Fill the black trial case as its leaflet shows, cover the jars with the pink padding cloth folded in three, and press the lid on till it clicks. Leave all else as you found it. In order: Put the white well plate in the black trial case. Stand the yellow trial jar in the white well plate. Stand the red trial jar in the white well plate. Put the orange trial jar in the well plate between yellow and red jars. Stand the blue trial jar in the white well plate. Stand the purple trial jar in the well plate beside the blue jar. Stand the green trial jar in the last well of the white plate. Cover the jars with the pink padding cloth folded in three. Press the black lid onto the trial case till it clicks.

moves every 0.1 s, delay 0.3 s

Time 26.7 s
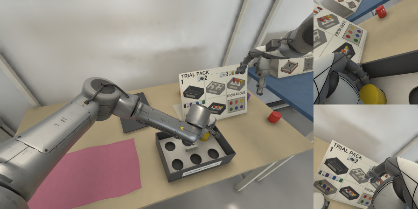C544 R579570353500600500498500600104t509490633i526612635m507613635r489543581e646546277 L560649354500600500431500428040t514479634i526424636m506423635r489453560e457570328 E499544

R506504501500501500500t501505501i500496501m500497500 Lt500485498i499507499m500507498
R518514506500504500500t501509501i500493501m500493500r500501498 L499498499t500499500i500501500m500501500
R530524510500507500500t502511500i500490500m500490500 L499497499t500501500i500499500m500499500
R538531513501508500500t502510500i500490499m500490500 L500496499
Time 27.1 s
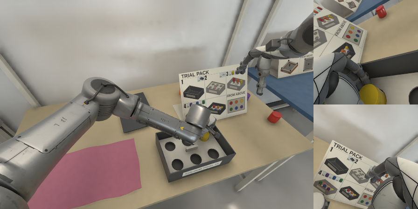C544 R580571353500600500498500600104t509491633i526611635m507612635r489543572e646546277 L560649354500600500431500428040t514479634i526424636m506423635r489453560e457570328 E499544

R542533514501509499500t502509500i500491499m500490500 L500492499t500500499i500499500m500499500e503492501
R543534515500510499500t501504500i500496500m500495500 L499485498i500499500m500499500e501488502
R543534515501511500500t501504500i500496500m500495500 L498477499t499504500i500495500m500495500e501481504
R543534515501512500500t500503500m500498500 L498469499t499507500i500491500m500492500r500502505
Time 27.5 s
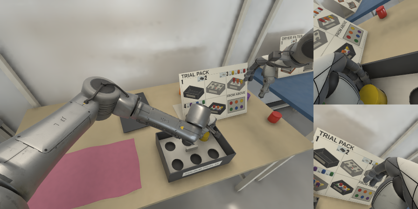C544 R595583358500600500509500600077t511505634i526597635m506599635r489544571e649548269 L560648354500600500431500428044t513482634i526422636m506421636r489453560e457568328 E499544

R543534515501512499500t501514499i499492500m500493499r500500498 L489466502t499508500i500489500m500490500
R542534515501512499500t500501500i500499500m500498500r500499500 L475467506t499507500i500490500m500491500r500501506
R541534515501512499500r500500501 L460473511t499503500r500501506
R542534515501513499500r500500501 L451480514r500501505e459480504
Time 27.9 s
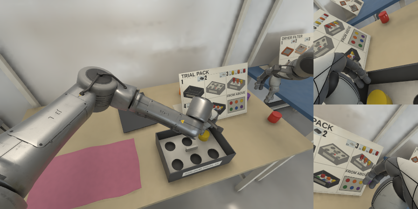C544 R613597365500600500525501597065t512512634i525592635m506594635r489544571e650551265 L559636354500600501431501428059t512488634i526413636m506413636r489455564e454560330 E499544

R542534515500513499500e496523507 L448486514e457482502
R543534515501512499500 L448489515r500501502e457485499
R543535516501512500500 L447492515e457487497
R543533516501512499500 L447492515
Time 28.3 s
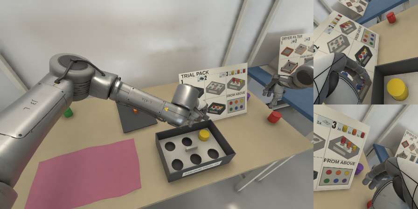C544 R631611371500600499541501591067t512510634i526593635m506593635r489543572e650558266 L541628359501600501431501428068t512491634i526407636m506407636r489456570e438552332 E499544

R542533515501511499500 L447493515
R542534515501511499500 L447493515
R541533516501511499500 L447494514e465484489
R540532515501510499500 L448495514e467483488
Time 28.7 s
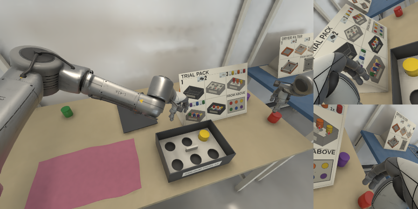C544 R649626378499600499555501583067t512510634i526593635m506593635r489543571e647567270 L520625366500600501431501428068t512491634i526407636m506407636r489457572e418547329 E499544

R536529513501508499500 L447495515e466487486
R530524511501507498500 L448495515e468488485
R519516508 L447495514e472487485
R507506504 L447495514e476483485
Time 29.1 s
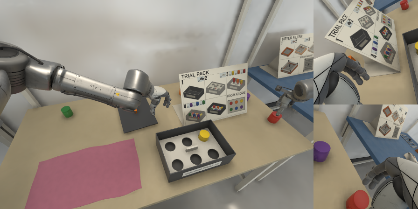C544 R666640384499600499566501575067t512510634i526593635m506593635r489543571e642575278 L499623372500600501431501428068t512491634i526407636m506407636r489457572e403542324 E499544

R500500500501501499500 L449495514
L453497513
L465497509
L483499504
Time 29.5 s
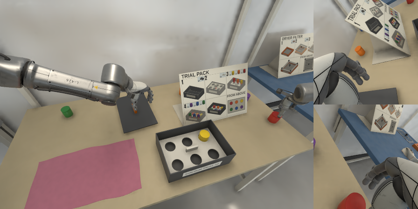C544 R672644386500600500569500573067t512510634i526593635m506593635r489543571e639577282 L478621379500600500431501428068t512491634i526407636m506407636r489457572e391535317 E499544

hold
L500500499
hold
hold
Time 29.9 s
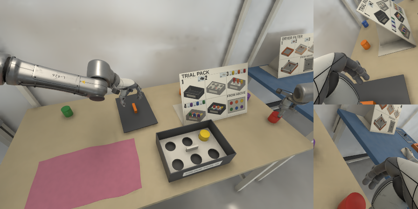C544 R672644386500600500569500572067t512510634i526593635m506593635r489543571e639577283 L470621382500600500431501428068t512491634i526407636m506407636r489457572e388532314 E499544

hold
R498496498
hold
hold
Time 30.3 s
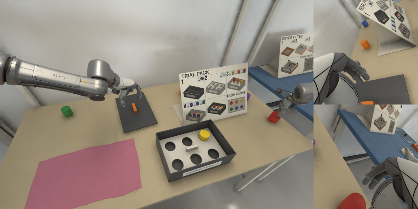C544 R672644386500600500569500572067t512510634i526593635m506593635r489543571e639577283 L470621382500600500431500428068t512491634i526407636m506407636r489457572e387532314 E499544

hold
R498506499t501503500i500496500m500497500
R498514499t501507500i500493500m500493500
R499517499t502510500i500490500m500491500
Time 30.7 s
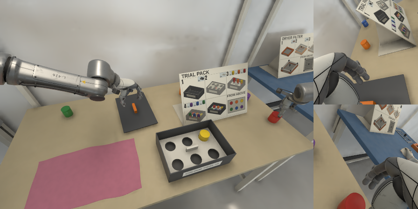C544 R672643386500600500569500572067t512510634i526593635m506593635r489543571e639576282 L470621382500600500431500428068t512491634i526407636m506407636r489457572e387532314 E499544

R500513498t502511500i500490500m500490500
R499507498t502510500i500489500m500489500
Rt500502500i500499500m500498500
Rt501514497i499494499m500495498r500500498
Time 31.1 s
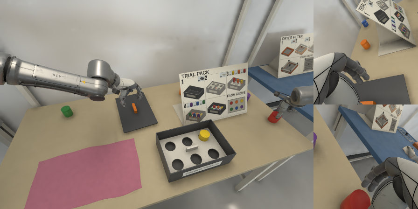C544 R672649386500600500569500572047t513519634i526582635m506583635r489543571e638579283 L470621382500600500431500428068t512491634i526407636m506407636r489457572e388532314 E499544

Rt502527493i498487497m500490496r500500497
Rt503532490i498483496m500486495r500500497
Rt502531490r500500497
Rt503533489i498479495m500483495r500500497
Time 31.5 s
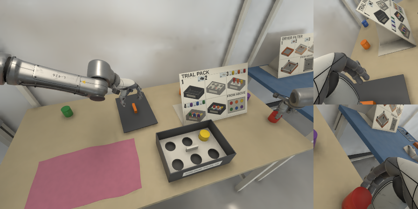C544 R672650386500600500569500572041t514523634i526581635m506579635r489543570e638580284 L470621382500600500431500428068t512491634i526407636m506407636r489457572e388532314 E499544

Rt503533490r500500497
Rt503533489r500500497
R498497499t503533489r500501497
R498489499t503533489i497480495m499485495r500501497
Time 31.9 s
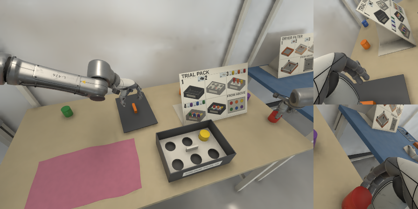C544 R672650386500600500569500572039t514524634i526580635m507578635r489543566e638580283 L470621382500600500431500428068t512491634i526407636m506407636r489457572e388532314 E499544

R499479498t502529491i497482496m500487496
R502468495t501522494i498486497m500490497r500501498
R504460490t501521494
R507454483t501524494r500501499
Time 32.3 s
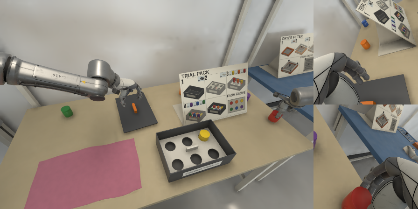C544 R671646386500600500569500572039t514524634i526580635m506578635r489544562e639578282 L470621382500600500431500428068t512491634i526407636m506407636r489457572e387532314 E499544

R510452477t502528492i498484496m500488496r500502499e515479479 L499499498
R513451473t503532490i497481496m500486495
R514453470t503534489i497480495m500485495
R516455469t503534489
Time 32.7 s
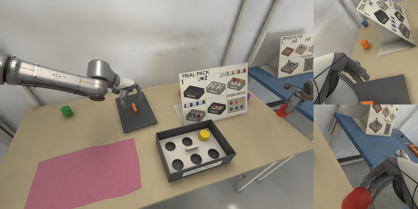C544 R675630380501600500569499572040t514523634i526580635m507578635r489546560e645569275 L470621382500600500431500428068t512491634i526407636m506407636r489457572e387532314 E499544

R516457467t503534489
R517458466t503534489
R517458465t503534489i498481495
R518459464t503533489
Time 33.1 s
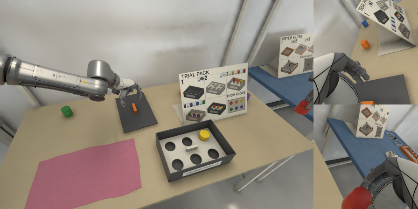C544 R681612368501600500569499572039t514523634i526579635m507578635r489547560e651557263 L469621382500600500431500428068t512491634i526407636m506407636r489457572e387532314 E499544

R519460463t503533490
R518464465t503532490m499486496
R515469470t503532490e498470479
R508481481t503531491i497482496m499487496
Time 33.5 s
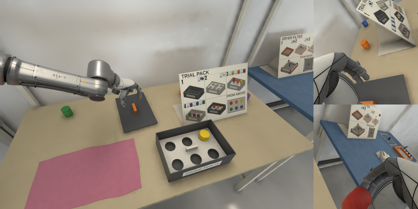C544 R688596355501600500569499572039t514523634i527579635m507578635r489547560e653542250 L469621382500600500431500428068t512491634i526407636m506407636r489457572e387532314 E499544

Rt502528492i497484496m500489496 L499500499
R500498498t501521495i498487497m500492497
Rt501520496m501492498
Rt501521495
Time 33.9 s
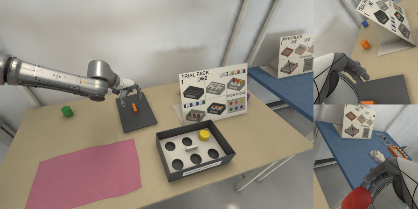C544 R692588347500600500569500572039t514523634i526579635m506577635r489547560e653532244 L469621382500600500431500428068t512491634i526407636m506407636r489457572e388533315 E499544

Rt502523495 B500495505
Rt502524494m500491497 B500488516
Rt502525494i498486497 B500478528
Rt502525493m499490497 B501469538
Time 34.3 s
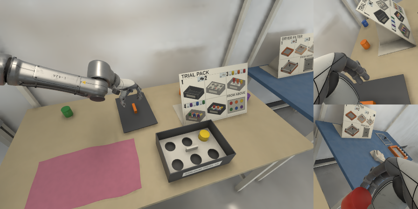C544 R693588347500600500569500572040t514522634i526579635m507578635r489547560e653533244 L470621382500600500431500428068t512491634i526407636m506407636r489457572e388533315 E499544

Rt502525493 B501461549
Rt502525493 B502454558
Rt502525494 B502447566
Rt502525494 B503442573
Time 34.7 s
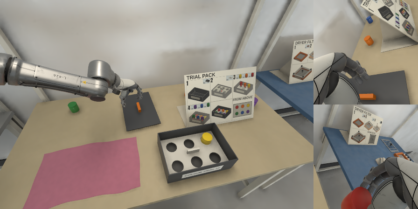C544 R693588347500600500569500572040t514523634i526579635m506578635r489547560e653533245 L470621382500600500431500428068t512491634i526407636m506407636r489457572e388533315 E499544

Rt502525494 B504439579
Rt502525494 B504436581
Rt502525494 B504435581
Rt502525494 B504436581
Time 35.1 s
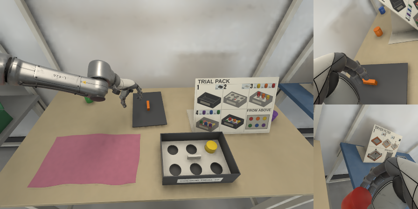C544 R693588348500600500569500572040t514523634i526579635m506578635r489547560e653533245 L470621382500600500431500428068t512491634i526407636m506407636r489457572e388533315 E499544

Rt502525493 B504438579
Rt502525493 B503441575
Rt502525493 B502445570
Rt502525494 B502451563
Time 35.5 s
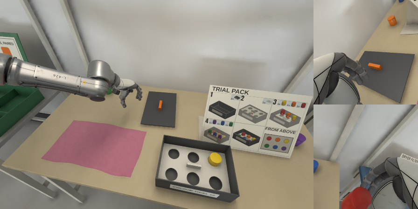C544 R692589348500600500569500572040t514523634i526579635m506578635r489547560e652533245 L469621382500600500431500428068t512491634i526407636m506407636r489457572e387533315 E499544

R498498497t502524494 B502458553
Rt502525494 B501466543
Rt502525494 B500475532
Rt502525494 B500484521
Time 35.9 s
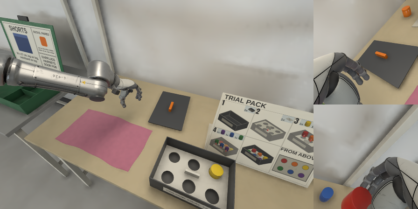C544 R692589347500600500569500572040t514523634i526579635m506578635r489547560e652533244 L469621382500600500431500428068t512491634i526407636m506407636r489457572e386533315 E499544

Rt502525493 B500492509
Rt502525493
Rt502524494
Rt502525494
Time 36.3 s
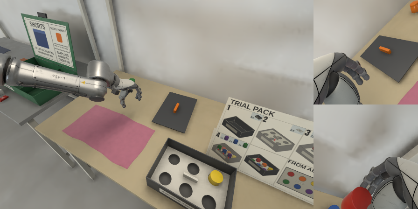C544 R692588347500600500569500572040t514523634i526579635m506578635r489547560e652532244 L469621382500600500431500428068t512491634i526407636m506407636r489457572e386533314 E499544

Rt502525494
Rt502525493
Rt502525493
Rt502525493i497485497
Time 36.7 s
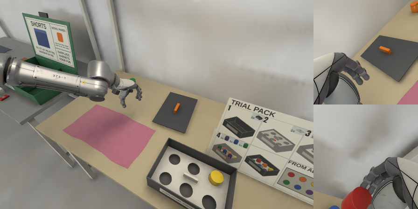C544 R692588347500600500569500572040t514523634i526579635m506578635r489547560e653533244 L469621382500600500431500428068t512491634i526407636m506407636r489457572e388533315 E499544

Rt502525494
Rt502524494m501491497
Rt502524494
R495491498500501500500t502524494
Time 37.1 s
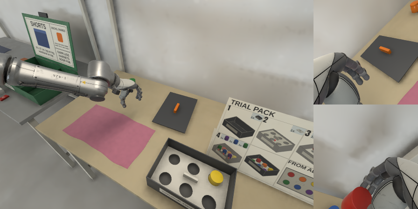C544 R692588347500600500569500572040t514523634i526580635m506578635r489547560e653532244 L469621382500600500431500428068t512491634i526407636m506407636r489457572e387533315 E499544

R488477499500502500500t502524494
R475467499500503500500t501524494
R460466500500504500500t501525494
R450472499500505500500t502528492i498483496m500489497
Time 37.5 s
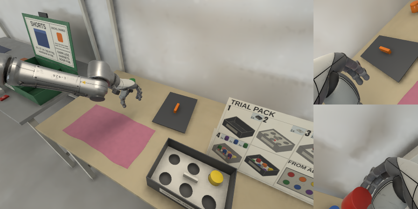C544 R690585348500600500570500571040t514523634i525580635m507578635r489547560e652530244 L469621382500600500431500428068t512491634i526407636m506407636r489457572e387533315 E499544

R445479499500505500500t502532490i498482495m499487496
R444486499500505500500t503535489i498480495m499486496
R443489499500505500500t503535489m500486495
R442492498500505501500t503534489
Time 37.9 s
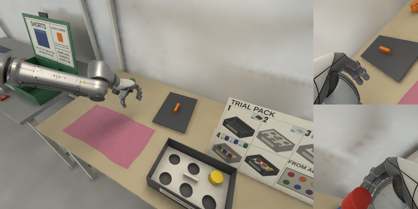C544 R673574349501600500575499567039t514523634i526579635m507578635r489547560e650521243 L469621382500600500431500428068t512491634i526407636m506407636r489457572e388533315 E499544

R441494497499505501500t503533489
R441496496499505501500t502532490i497482495m500488496
R440498496499505500500t502531490
R440500496499506500500t502530491i497482496
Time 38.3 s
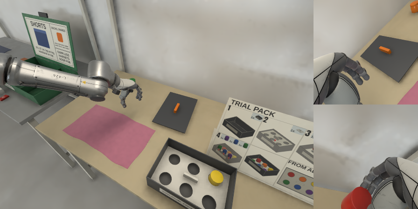C544 R649571349501600501579499561039t514523634i526579635m507577635r489547560e651528248 L470621382500600500431500428068t512491634i526407636m506407636r489457572e388533315 E499544

R440502496499506501500t502529491i498483496m500489496e493522544
R440504495499506501500t502529491e490509542
R440505493500506501500t502529492e487500541
R440505492500506500500t502529492e484498544
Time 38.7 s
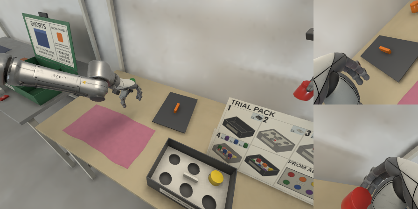C544 R626571347501600500584499554039t514523634i526579635m507578635r489547560e651538261 L470621382500600500431500428068t512491634i526407636m506407636r489457572e388533315 E499544

R440507491499505500500t502529492e480490545
R440509491499505501500t502529492e476479544
R442511490499506501500t502529492m499489497e472473543
R442511489499506501500t502529492e468473544
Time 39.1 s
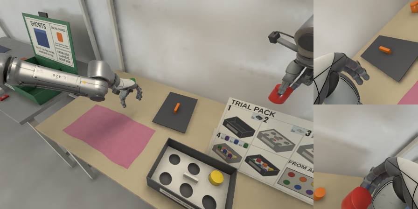C544 R603574345501600501589499546039t514523634i526579635m507578635r489547560e645536277 L470621382500600500431500428068t512491634i526407636m506407636r489457572e388533315 E499544

R443513488499506501500t502529492e462477546
R444515487499506501500t502529492e459483546
R445517486499506500500t502529492e456488546
R445519486499506500500t502529492e451489545
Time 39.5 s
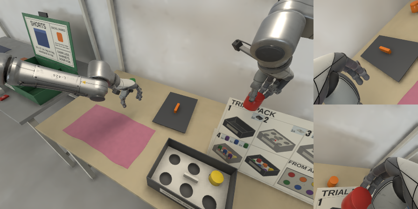C544 R580579341500600501592499538039t514523634i526579635m506578635r489547560e633525294 L470621382500600500431500428068t512491634i526407636m506407636r489457572e388533314 E499544

R446521485499506501500t502529492e446487541
R447524484499506501500t502529492e443484537
R449526484499505501500t502529492e439484532
R452529484499505500500t502529492e436484528
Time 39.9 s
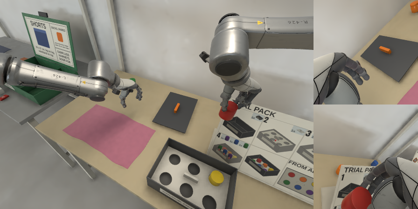C544 R559587336501600501595499530039t514523634i526579635m506578635r489547560e614520311 L470621382500600500431500428068t512491634i526407636m506407636r489457572e388533314 E499544

R454532485500505501500t502529492e435489524
R457536485500505501500t502528492e441505523
R461540486499505501500t502528492
R467544487499505501500t502529492
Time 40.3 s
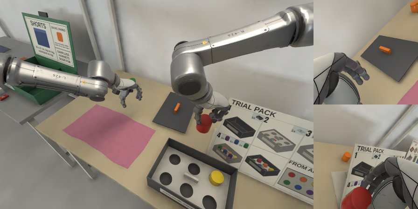C544 R539599330501600501597499523039t514523634i526579635m506578635r489547560e589513323 L470621382500600500431500428068t512491634i526407636m506407636r489457572e388532314 E499544

R473548488500505501500t502529491
R481550490500505501500t502530491
R487550493500504501500t502530491
R493544496500503501500t502530491i497482496m500488497
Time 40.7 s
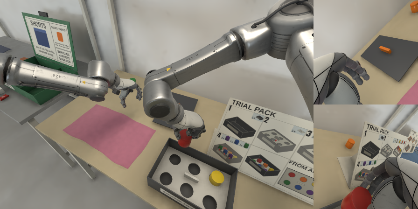C544 R525617325501600500599499515039t514523634i526579635m506578635r489547560e570526331 L470621382500600500431500428068t512491634i526407636m506407636r489457572e388532314 E499544

R498536498t502530491
R501523498t502530491
R502511498t502530491
Rt502529491
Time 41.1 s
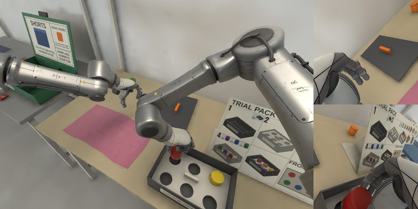C544 R521636323501600500599499511039t514523634i525580635m506578636r489547560e563541334 L470621382500600500431500428068t512491634i526407636m506407636r489457572e388532314 E499544

Rt500522495i499486497m501492498
Rt500520495i499487497m501493498
Rt500520495
Rt500520495
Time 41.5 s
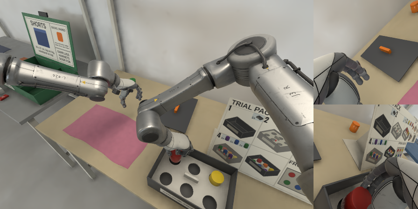C544 R521639323500600500599500511040t514523634i526580635m506578636r489547560e563543334 L470621382500600500431500428068t512491634i526407636m506407636r489457572e388532314 E499544

R502500500t500521495
R503501500t501523494i498486497m500491497
Rt501524494i498485497
Rt501524494
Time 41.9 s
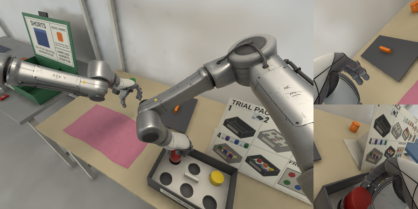C544 R521639323500600500599500511040t514523634i526580635m507578636r489547560e563543334 L470621382500600500431500428068t512491634i526407636m506407636r489457572e388532314 E499544

Rt501524494
Rt501524494
R500503498t501524494
R500508497t501524494
R500514497t501524494
R501517498t501524494
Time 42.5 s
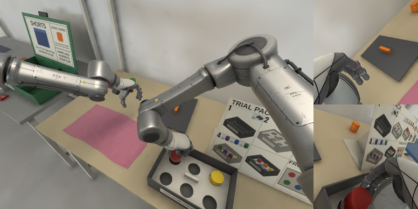C544 R522639323500600500599500511040t514523634i526579635m507578636r489547560e563543334 L470621382500600500431500428068t512491634i526407636m506407636r489457572e388532314 E499544

R501517499t501524494
R501514499t501524494
R501509499t501524494
R501505499t501524494
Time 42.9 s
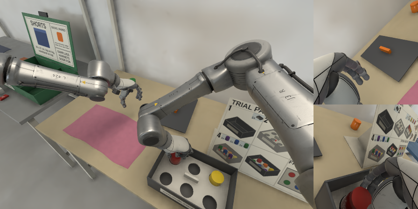C544 R522645323500600500599500511040t514523634i526579635m507578636r489547560e562548334 L470621382500600500431500428068t512491634i526407636m506407636r489457572e388532314 E499544

Rt501524494
Rt501524494
Rt502528492i497483496m499489496
Rt501524494i497485497m500491497
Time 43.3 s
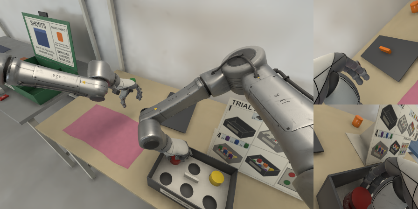C544 R522649323500600500599500511040t514523634i526579635m507578635r489547560e561550334 L470621382500600500431500428068t512491634i526407636m506407636r489457572e388532314 E499544

Rt501523495i498486497
Rt500511498i499493499m500496499
R501499499t500501500i501500500m500500501
R501498499t500500499i500501500m500501500
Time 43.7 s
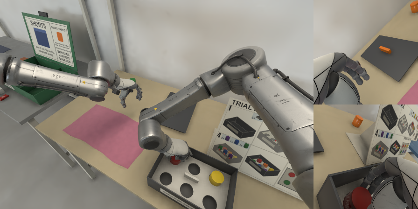C544 R522649323500600500599500511040t514523634i526580635m507578635r489547560e561550334 L470621382500600500431500428068t512491634i526407636m506407636r489457572e388532314 E499544

R500497499t500500499
R500492499t500500499i500501500m500501500
R501484499t500499500i500501500m500501500
R501474499t499495501i500505500m500506500r500499501
